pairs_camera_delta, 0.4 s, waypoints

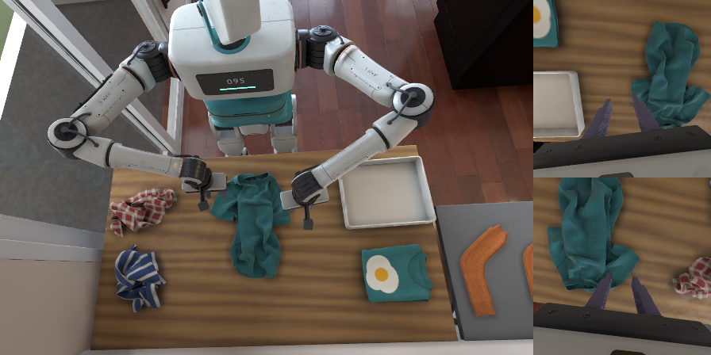R -177 59 1016, 7 30 95, -100 6 6, 45. L 115 97 950, 7 29 96, -98 20 1, 48. Base. Camera 1899, -7 -30 -95

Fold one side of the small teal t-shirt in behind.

R: position x=-43 y=+29 z=-22 rotation rx=-0.1 ry=-0.2 rz=+0.1 | L: position x=-35 y=+17 z=+14 rotation rx=-0.2 ry=+3.1 rz=+8.5 grip=-3 | base forward=+0 left=+0 turn_left=+0.0
